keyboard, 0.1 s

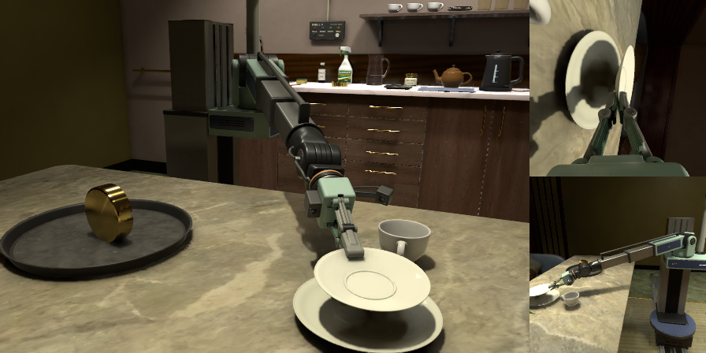R 131 275 588, 13 39 -91, 5 -92 -38, 3. Base. Camera 348, 0 26 96, 100 -1 0

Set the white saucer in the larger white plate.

> f12 w3 i2 x3
